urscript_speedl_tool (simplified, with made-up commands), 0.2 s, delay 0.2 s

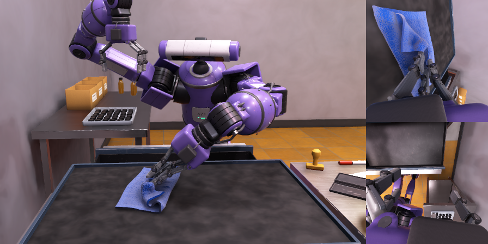R -218 137 1219, 0 100 0, -98 0 18, 128. L -76 372 832, -73 67 14, -67 -74 9, 4. Camera 521, 0 26 97, 100 0 0

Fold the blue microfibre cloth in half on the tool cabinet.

right: speedl(in_tool([0.000, 0.000, 0.000, 0.00, 0.00, 0.00]), a=5)
right: rq_move(0)
left: speedl(in_tool([-0.001, 0.019, -0.001, -0.02, 0.01, 0.00]), a=5)
left: rq_move(201)
